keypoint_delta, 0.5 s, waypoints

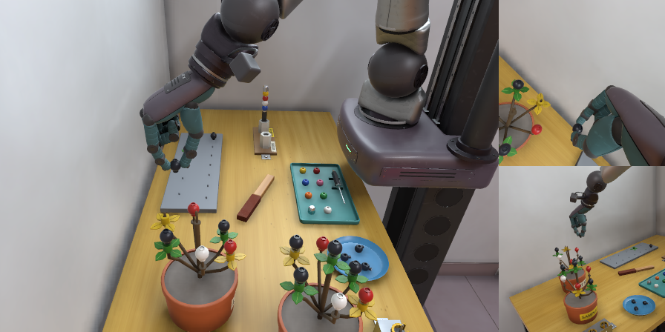R -103 308 482, 0 100 0, -97 0 -23, 5, tips 15 32 124, 16 59 125, 7 45 62, -10 42 56, -22 42 51. Camera 522, 2 54 84, 100 -3 0

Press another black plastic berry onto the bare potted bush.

R496510421495500497505500499t501514495i502486495m500500500r500500500l501499500
